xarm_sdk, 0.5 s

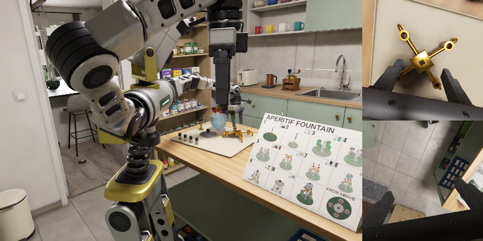R 330 -289 462, 0 0 -100, 0 100 0, 110. L 356 662 92, 12 -7 -99, -49 -87 0, 70. Base. Camera 362 -798 555, -23 93 -29, 97 23 -5
right.set_servo_cartesian([330.1, -289.5, 462.3, 180.0, 0.0, 180.0])
right.set_gripper_position(850)
left.set_servo_cartesian([355.7, 661.6, 91.5, 179.8, -7.8, -29.5])
left.set_gripper_position(541)
base.move(0.0, 0.0, 0.0)

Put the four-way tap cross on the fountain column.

right.set_servo_cartesian([330.1, -289.3, 462.3, 180.0, 0.0, 180.0])
left.set_servo_cartesian([354.6, 661.5, 44.3, 179.9, -7.8, -29.5])
